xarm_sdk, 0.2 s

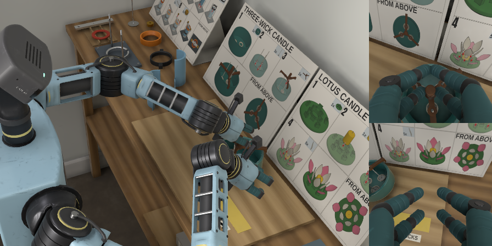R 568 -138 180, 68 14 -72, 20 -98 0, 18, tips 19 -17 131, 19 17 131, -19 17 131, -19 -17 131. L 644 85 135, 67 29 -68, 39 -92 -1, 0, tips 19 7 130, 19 -7 131, -19 -14 131, -19 14 131. Base. Camera -13 -987 1188, 32 71 -63, 91 -41 0
right.set_servo_cartesian([567.7, -137.7, 179.9, 179.8, -43.9, 11.5])
right.set_gripper_position(133)
right.move_thumb(18.6, -16.9, 131.0)
right.move_index(18.6, 16.8, 131.2)
right.move_middle(-18.6, 16.8, 130.9)
right.move_ring(-18.6, -16.9, 130.8)
left.set_servo_cartesian([644.1, 85.0, 134.9, -178.9, -46.9, 21.9])
left.set_gripper_position(0)
left.move_thumb(18.6, 6.7, 130.2)
left.move_index(18.6, -6.8, 130.6)
left.move_middle(-18.6, -14.1, 131.0)
left.move_ring(-18.6, 14.0, 130.6)
base.move(0.0, 0.0, 0.0)

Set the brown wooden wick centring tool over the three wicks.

right.set_servo_cartesian([568.0, -137.9, 179.8, 179.7, -43.9, 11.5])
right.move_thumb(18.6, -16.0, 131.2)
right.move_index(18.6, 16.9, 131.2)
right.move_middle(-18.6, 16.9, 130.8)
right.move_ring(-18.6, -17.0, 130.8)
left.set_servo_cartesian([644.4, 84.7, 121.2, -178.8, -46.8, 21.8])
left.move_thumb(18.6, 4.6, 129.9)
left.move_index(18.6, -4.0, 129.5)
left.move_middle(-18.6, -9.3, 129.8)
left.move_ring(-18.6, 9.8, 129.7)
base.move(-0.2, 0.0, 0.0)
